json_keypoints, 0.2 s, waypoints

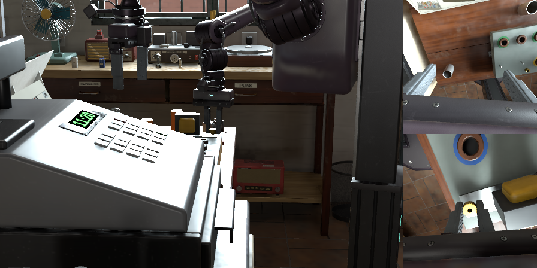R 375 -247 80, 0 1 -100, 100 3 0, 20. L 409 250 313, 0 0 -100, -2 -100 0, 110. Base. Camera -175 1540 561, 30 -92 -26, -95 -31 0
{"right": {"points": [375.2, -248.2, 199.9, 354.5, -247.6, 80.0, 395.0, -246.5, 79.9]}, "left": {"points": [408.6, 250.2, 433.3, 407.4, 185.5, 313.2, 409.8, 315.4, 313.4]}, "base": [0.0, 0.0, 0.000]}

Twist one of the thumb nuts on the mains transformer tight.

{"right": {"points": [375.6, -248.2, 200.9, 362.3, -241.8, 81.0, 388.0, -254.0, 80.9]}, "left": {"points": [408.6, 249.9, 433.2, 407.4, 185.2, 313.1, 409.8, 315.2, 313.4]}}
